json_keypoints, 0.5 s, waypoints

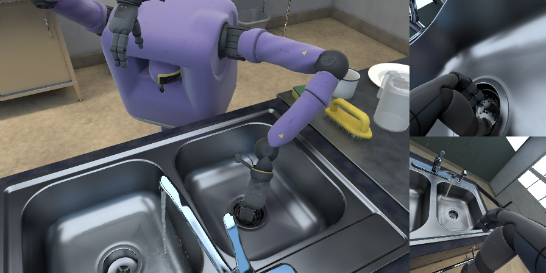R 412 42 636, 0 0 -100, 100 0 0, 83, tips 17 -11 104, 26 92 107, 7 92 107. L 495 418 219, 0 0 -100, -100 -4 0, 33, tips 16 -14 105, 26 -62 106, 7 -62 106. Camera 1068 487 1027, -70 -26 -67, -34 94 0
{"right": {"points": [412.2, 41.7, 755.9, 360.6, 41.5, 636.0, 463.2, 41.6, 635.7], "thumb": [16.7, -10.8, 104.2], "index": [26.3, 91.8, 106.6], "middle": [7.2, 91.8, 106.6]}, "left": {"points": [494.0, 418.0, 338.8, 468.2, 416.4, 218.7, 520.8, 418.7, 218.9], "thumb": [16.3, -14.0, 105.5], "index": [26.3, -62.3, 106.3], "middle": [7.2, -62.3, 106.3]}}

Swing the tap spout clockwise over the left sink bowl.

{"right": {"points": [412.7, 41.3, 755.6, 361.1, 41.1, 635.8, 463.7, 41.2, 635.5]}, "left": {"points": [493.5, 419.7, 352.8, 466.6, 418.1, 232.7, 521.0, 420.8, 232.9], "thumb": [16.6, -15.0, 105.6], "index": [26.3, -64.9, 106.7], "middle": [7.2, -64.0, 106.4]}}
